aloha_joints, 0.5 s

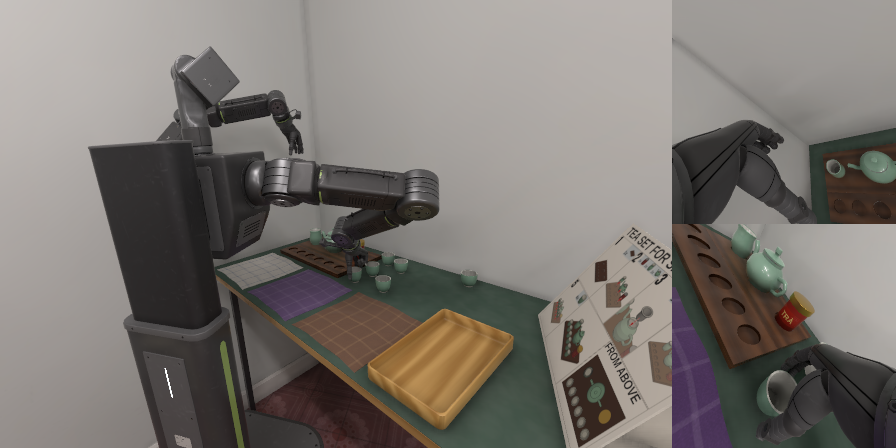R joints 61 81 -103 136 13 -59 89, 369 -288 35, -1 0 -100, 99 -11 0, 66, tips 13 0 104, 20 79 105, 5 79 105, -9 34 55, -18 33 50. L joints 126 12 -99 76 91 -81 65, 568 -18 439, 0 0 -100, -100 0 0, 81, tips 13 10 103, 18 -89 104, 3 -90 105, -11 -90 102, -24 -88 86. Torso joints 690. Base. Camera -581 -550 483, 91 31 -27, 30 -95 -6
[2.193, 0.204, -1.727, 1.333, 1.586, -1.410, 1.130, 1.00, 0.013, 0.010, 0.103, 0.018, -0.089, 0.104, 0.003, -0.090, 0.105, -0.011, -0.090, 0.102, -0.024, -0.088, 0.086, 1.068, 1.415, -1.804, 2.376, 0.233, -1.035, 1.560, 0.82, 0.013, 0.000, 0.104, 0.020, 0.079, 0.105, 0.005, 0.079, 0.105, -0.009, 0.034, 0.055, -0.018, 0.033, 0.050, 0.690, 0.000, 0.000, 0.000]

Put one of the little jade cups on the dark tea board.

[2.193, 0.204, -1.727, 1.334, 1.586, -1.410, 1.130, 1.00, 0.013, 0.010, 0.103, 0.018, -0.089, 0.104, 0.003, -0.090, 0.105, -0.011, -0.090, 0.102, -0.024, -0.088, 0.086, 1.066, 1.414, -1.805, 2.373, 0.229, -1.032, 1.562, 0.67, 0.013, 0.006, 0.104, 0.020, 0.072, 0.105, 0.005, 0.074, 0.105, -0.009, 0.034, 0.055, -0.018, 0.033, 0.050, 0.690, 0.000, 0.000, 0.000]
